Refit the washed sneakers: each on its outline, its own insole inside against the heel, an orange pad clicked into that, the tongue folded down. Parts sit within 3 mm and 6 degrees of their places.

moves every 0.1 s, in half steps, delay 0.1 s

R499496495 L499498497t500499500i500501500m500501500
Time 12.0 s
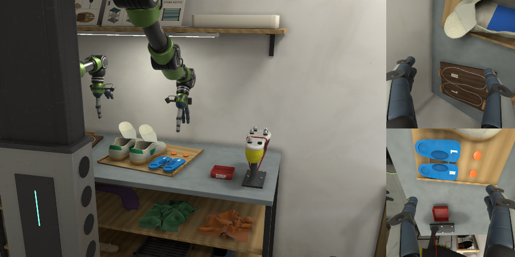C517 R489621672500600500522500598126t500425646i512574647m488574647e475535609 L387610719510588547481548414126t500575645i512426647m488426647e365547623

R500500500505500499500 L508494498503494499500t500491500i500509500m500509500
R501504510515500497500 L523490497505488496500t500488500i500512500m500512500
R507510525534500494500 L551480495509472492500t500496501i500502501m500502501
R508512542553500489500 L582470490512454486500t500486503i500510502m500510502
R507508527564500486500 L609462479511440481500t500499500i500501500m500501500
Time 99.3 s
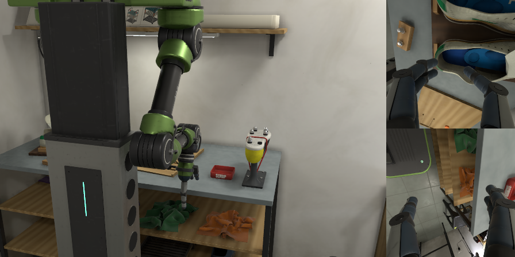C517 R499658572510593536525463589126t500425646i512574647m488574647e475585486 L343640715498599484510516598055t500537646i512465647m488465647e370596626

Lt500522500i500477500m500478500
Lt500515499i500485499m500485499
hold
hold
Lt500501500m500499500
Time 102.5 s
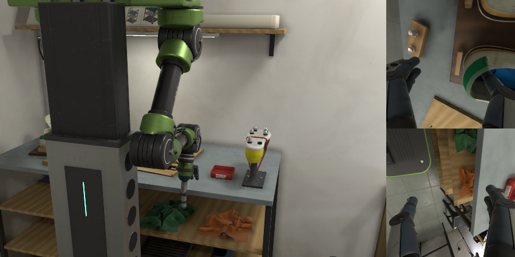C517 R499658572510593536525463589126t500425646i512574647m488574647e475585486 L341654697498597475510525596116t500567645i512434647m488434646e372602614

L502402517
L502386513
L502384508
L502398501
L503420499
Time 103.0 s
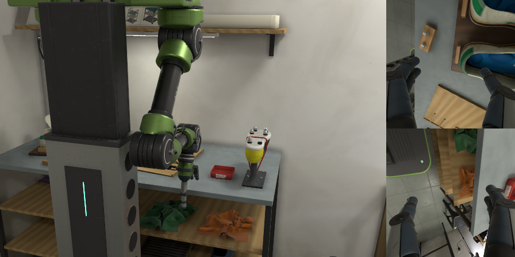C517 R499658572510593536525463589126t500425646i512574647m488574647e475585486 L341635701498597475510525596116t500567645i512434647m488434646e370599620

L501448498
hold
L501488498
hold
hold
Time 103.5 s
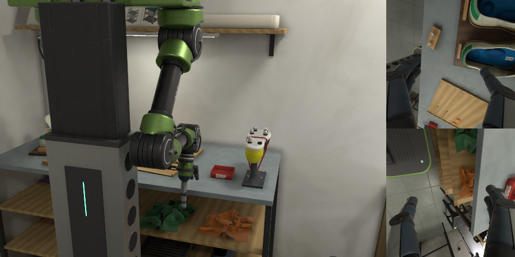C517 R499658572510593536525463589126t500425646i512574647m488574647e475585486 L341625701498597475510525596116t500567645i512434647m488434646e369597622

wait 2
Lt500501500
Lt500503500i500497500m500498500
Lt500505500i500495500m500495500
Lt500506500i500493500m500493500
Lt500505500i500495500m500494500
Li500497500
hold
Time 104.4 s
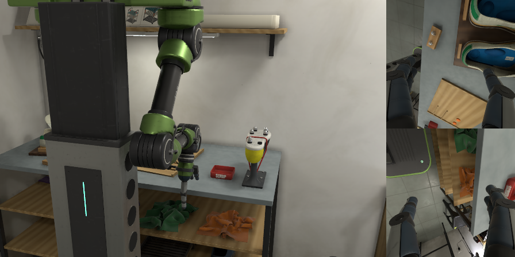C517 R499658572510593536525463589126t500425646i512574647m488574647e475585486 L341625701498597475510525596126t500575645i512426646m488426646e369597623

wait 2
L533498498503508499500t500496501i500502501m500503501
L565500498503514499500t500490503i500507502m500507502
L601502501504522498500t500494500i500505500m500505500
L624502502505528496500t500493499i500508499m500508499
L636502500506530494500t500492499i500509499m500509499
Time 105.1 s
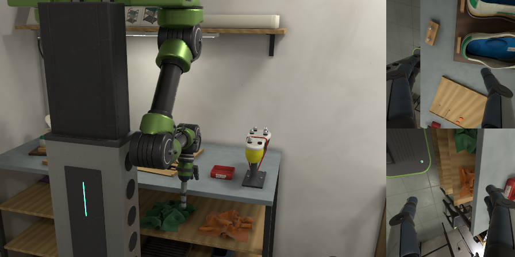C517 R499658572510593536525463589126t500425646i512574647m488574647e475585486 L349625701497597476516524596120t500568647i512431648m488431648e373599621

L641500500507532495500t500490499i500510499m500510499
L641502500507532495500t500489500i500511500m500512500
L641502500506532494500t500489500i500512500m500512500
L641502500506532494500t500488500i500512500m500512500
L642502501506532494500t500488497i500512498m500512497
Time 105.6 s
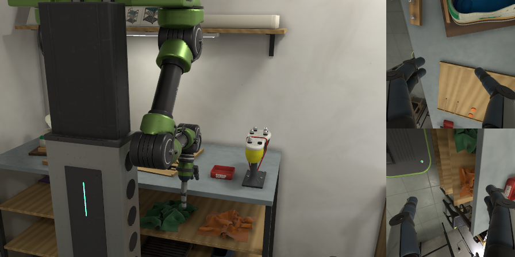C517 R499658572510593536525463589126t500425646i512574647m488574647e475585486 L377626702495598481537519591092t500555646i512446647m488446647e382602617

L642502501506532494500t500489493i500512493m500512492
L641502500506532494500t500487486i500513487m500513487
L641502500507532492500t500488486i500512486m500512487
L641502500508532493500t500493495i500503498m500502499
L640502502508532493500t500492498i500505499m500505498
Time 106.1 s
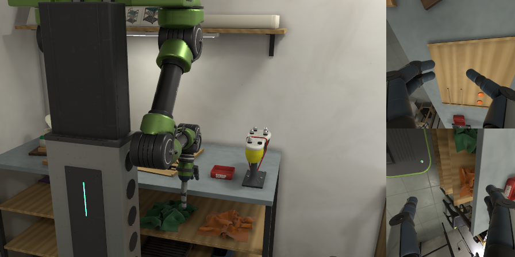C517 R499658572510593536526463589126t500425646i512574647m488574647e475585486 L406626702495599486558514580052t500535634i512466635m488467635e390602616

L640502502507532495500t500500499i500500499m500500499
L640502502506532494500t500494496i500506496m500506496
L641502500506532494500t500488493i500509495m500509496
L639502499507532492500t500501499i500500498m500500498
L641502500508532493500t500504501i500499499m500499499
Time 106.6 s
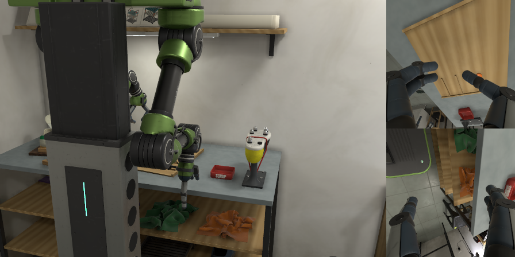C517 R499658572510593536526463589126t500425646i512574647m488574647e475585486 L434627703495600492575509566038t500526629i512472632m488472632e399600619

L639504499508532493500t500507502
L638504501508532493500
L633518501507534492500
L625536500506534494500
L599570500505526496500
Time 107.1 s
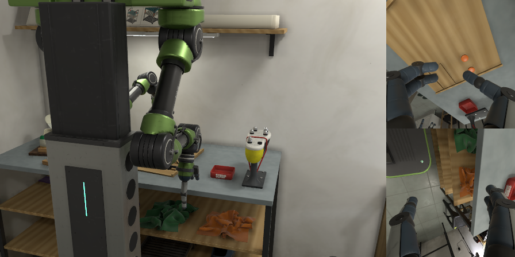C517 R499658572510593536526463589126t500425646i512574647m488574647e475585486 L463629704498600498588503547042t500530630i512471631m488471631e410596623

L570600499
L538620499
L514626499
L504614498
L497594498
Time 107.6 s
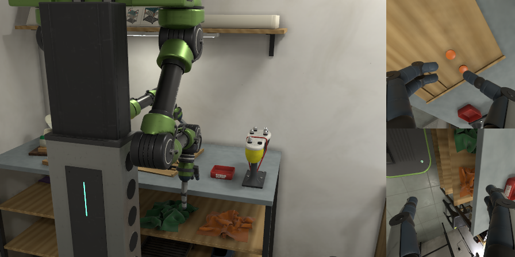C517 R499658572510593536526463589126t500425646i512574647m488574647e475585486 L477648704499600499593501537042t500530630i512471631m488471631e415593624

L497560498
hold
hold
hold
hold
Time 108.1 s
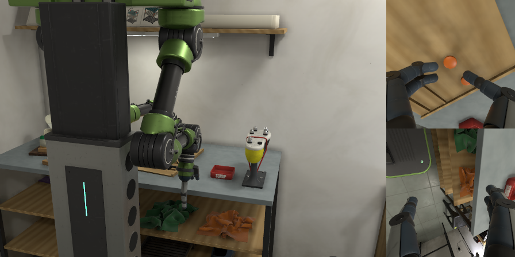C517 R499658572510593536526463589126t500425646i512574647m488574647e475585486 L477660704500600500593500537042t500530630i512471631m488471631e416592625

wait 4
L498498499
hold
hold
L497514498
L497530498
L497542498501498498500
L498542499
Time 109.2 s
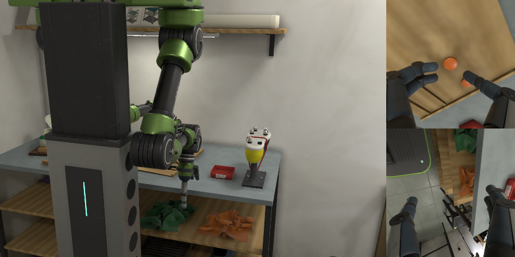C517 R499658572510593536526463589126t500425646i512574647m488574647e475585486 L477662704500600500593500537042t500530630i512471631m488471631e415592625

L498540499
L498536499
hold
L499512497
hold
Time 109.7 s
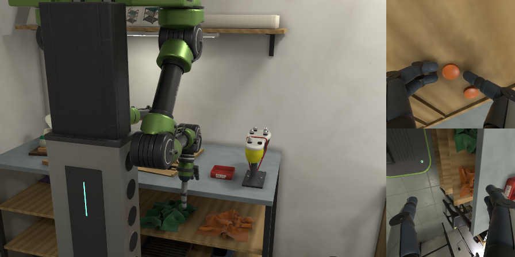C517 R499658572510593536526463589126t500425646i512574647m488574647e475585486 L477670704500600500593500538042t500530630i512471631m488471631e416591626

L498500499
hold
Lt500495500i500505500m500505500
hold
Li500505500m500505500
Lt500495500i500505500m500505500
Lt500495500i500505500m500505500
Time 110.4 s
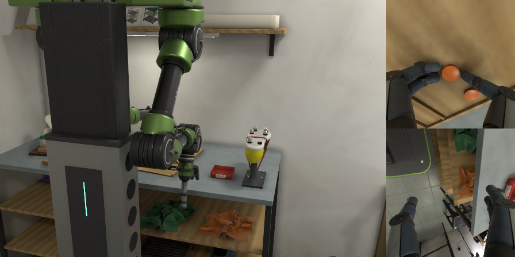C517 R499658572510593536526463589126t500425646i512574647m488574647e475585486 L477671704501600500593499538034t500526629i512475631m488475631e416591627

Li500505500m500505500
Lt500495501i500505500m500505500
Lt500501501i500505500m500500499
Lt500499500i500501499m500501499
Lt500493496i500505497m500506497
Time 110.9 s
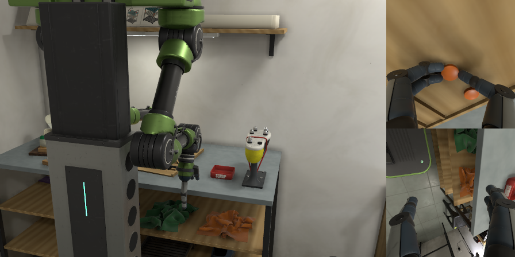C517 R499658572510593536526463589126t500425646i512574647m488574647e475585486 L477671704501600500593499538024t500521630i512481631m488480631e416591627

Lt500486491i500510494m500511495
Lt500482488i500514492m500514493
Lt500483490i500514493
Lt500487493
L499500497i500511495m500512496
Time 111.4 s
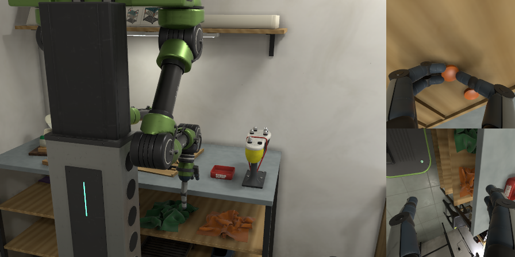C517 R499658572510593536526463589126t500425646i512574647m488574647e475585486 L477671704501600500593499538017t500517626i512484629m488482629e416591627

L499492497
L499480497
L499466497
L500452500
L499430497
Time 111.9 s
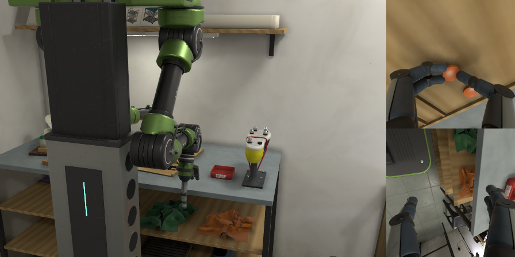C517 R499658572510593536526463589126t500425646i512574647m488574647e475585486 L477668704501600500593499538017t500518628i512485629m488484629e416592626

L498408499
L498386499
L498374499
L498370499
L499366497t500485491i500509496
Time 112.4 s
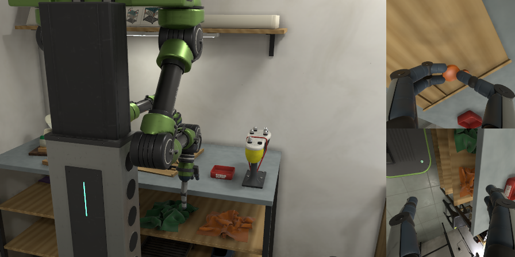C517 R499658572510593536526463589126t500425646i512574647m488574647e475585486 L477650704501600500593499538017t500518628i512486629m488484629e415594624

L499366497
L499366497
L498366499
L498370499
L497386498
